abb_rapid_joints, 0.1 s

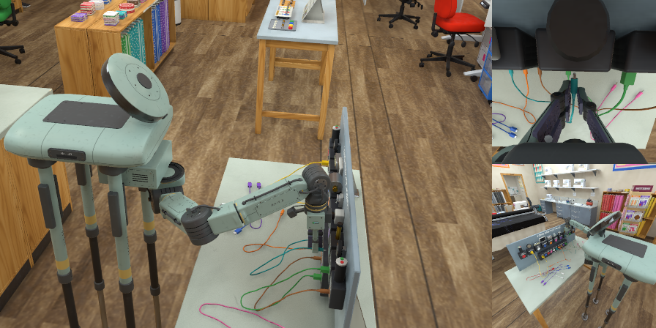R joints 63 107 -71 79 102 -107 20, 754 -195 213, 9 0 -100, 2 -100 0, 11. Torso joints 582. Base. Camera 672 -1475 1259, -10 85 -52, 99 13 3
MoveAbsJ [62.8,107.2,-70.7,78.9,102.4,-106.6,20.0], vmax, fine, tool0;
g_MoveTo 10.6;
Set_torso [581.8];
Set_base [0.0,0.0,0.0];

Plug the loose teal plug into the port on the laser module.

MoveAbsJ [62.3,107.1,-70.9,78.3,102.1,-106.5,19.3], vmax, fine, tool0;
g_MoveTo 0.0;
